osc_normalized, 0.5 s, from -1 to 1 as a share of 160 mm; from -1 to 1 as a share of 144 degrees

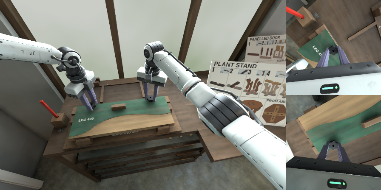R 576 10 88, 0 0 -100, 29 96 0, 35. L 498 299 87, 0 0 -100, 98 -17 0, 35. Base. Head 6 46. Camera 151 8 546, 69 7 -72, 10 -100 0

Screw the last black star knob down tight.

[-0.005, 0.001, 0.000, 0.000, 0.000, 0.000, 0.22, 0.000, 0.000, 0.000, 0.000, 0.000, 0.000, 0.22, 0.000, 0.000, 0.000, 0.000, 0.000]
